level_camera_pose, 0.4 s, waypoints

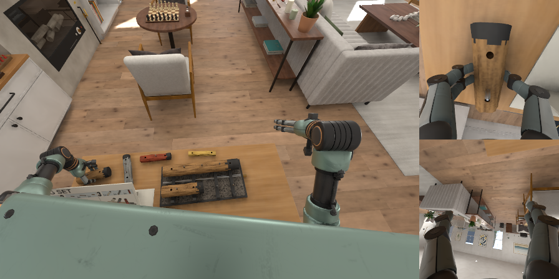R 328 470 344, 19 72 66, -98 16 11, 126, tips 0 -75 146, 12 74 147, -12 74 147. L -616 813 262, 0 100 0, 30 0 -95, 46, tips 0 31 145, 12 -32 146, -12 -32 146. Base. Camera 847, 0 86 51, 100 0 0
R582618336519572566402516511126t500500500i500500500m500500500 L346703315500600500530500405046t500500500i500500500m500500500 B500500500

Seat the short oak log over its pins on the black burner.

L347701315500600500530500404031t500469488i500526493m500526493 B499500500
